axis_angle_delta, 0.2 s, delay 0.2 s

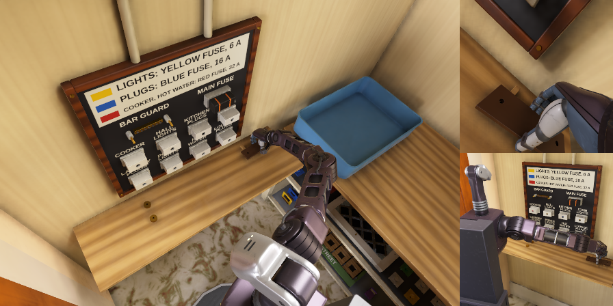R 442 -586 819, 9 -2 -100, 97 -24 9, 43, tips 13 -5 105, 19 50 105, 4 51 105, -8 33 53, -18 33 48. Base. Camera 95 136 1906, 31 -46 -83, -76 -65 8

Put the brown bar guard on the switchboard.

position: -0.2 0.8 2.8; rotation: -0.38 -0.84 0.39 2.7; gripper: 2.8; thumb: 0.1 2.8 0.1; index: -0.2 -1.3 -0.6; middle: 0.0 -1.2 -0.6; ring: 0.0 0.0 -0.2; little: 0.0 0.0 -0.3
base: 0.0 0.0 0.0
